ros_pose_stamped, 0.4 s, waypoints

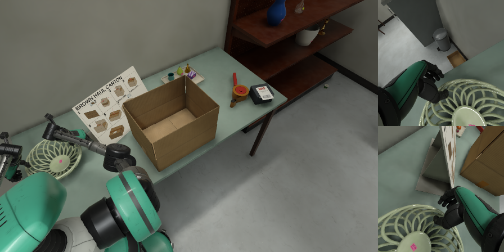R 620 -103 110, 21 24 -95, 4 -97 -24, 34, tips 15 22 124, 21 71 125, 4 71 125, -12 72 121, -28 74 110. L 619 165 109, 20 -24 -95, -5 -97 24, 35, tips 15 -22 124, 21 -72 126, 4 -72 125, -12 -72 122, -27 -74 109. Base. Camera -235 -210 1104, 49 -35 -80, -58 -82 1
right_pose: {position: {x: 0.6196, y: -0.1032, z: 0.1096}, orientation: {x: -0.987, y: -0.009, z: -0.107, w: 0.122}}
right_gripper: {position: 0.0339}
right_thumb: {thumb_x: 0.0154, thumb_y: 0.0222, thumb_z: 0.1243}
right_index: {index_x: 0.0209, index_y: 0.0711, index_z: 0.1253}
right_middle: {middle_x: 0.0039, middle_y: 0.0712, middle_z: 0.1250}
right_ring: {ring_x: -0.0125, ring_y: 0.0718, ring_z: 0.1215}
right_little: {little_x: -0.0280, little_y: 0.0744, little_z: 0.1095}
left_pose: {position: {x: 0.6186, y: 0.1650, z: 0.1093}, orientation: {x: 0.987, y: -0.012, z: 0.103, w: 0.122}}
left_gripper: {position: 0.0349}
left_thumb: {thumb_x: 0.0152, thumb_y: -0.0221, thumb_z: 0.1240}
left_index: {index_x: 0.0209, index_y: -0.0721, index_z: 0.1258}
left_middle: {middle_x: 0.0042, middle_y: -0.0719, middle_z: 0.1250}
left_ring: {ring_x: -0.0121, ring_y: -0.0725, ring_z: 0.1218}
left_little: {little_x: -0.0270, little_y: -0.0738, little_z: 0.1095}
base: {forward: 0.0000, left: 0.0000, turn_left: 0.000}

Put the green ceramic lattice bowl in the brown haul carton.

right_pose: {position: {x: 0.6193, y: -0.0932, z: 0.0776}, orientation: {x: -0.987, y: -0.012, z: -0.107, w: 0.123}}
right_gripper: {position: 0.0261}
right_thumb: {thumb_x: 0.0154, thumb_y: 0.0272, thumb_z: 0.1243}
right_index: {index_x: 0.0209, index_y: 0.0661, index_z: 0.1253}
right_middle: {middle_x: 0.0039, middle_y: 0.0672, middle_z: 0.1250}
right_ring: {ring_x: -0.0125, ring_y: 0.0668, ring_z: 0.1215}
right_little: {little_x: -0.0280, little_y: 0.0704, little_z: 0.1095}
left_pose: {position: {x: 0.6172, y: 0.1562, z: 0.0773}, orientation: {x: 0.987, y: -0.016, z: 0.105, w: 0.121}}
left_gripper: {position: 0.0271}
left_thumb: {thumb_x: 0.0152, thumb_y: -0.0261, thumb_z: 0.1240}
left_index: {index_x: 0.0209, index_y: -0.0651, index_z: 0.1248}
left_middle: {middle_x: 0.0042, middle_y: -0.0679, middle_z: 0.1250}
left_ring: {ring_x: -0.0121, ring_y: -0.0675, ring_z: 0.1218}
left_little: {little_x: -0.0270, little_y: -0.0698, little_z: 0.1095}
base: {forward: 0.0000, left: 0.0002, turn_left: 0.000}
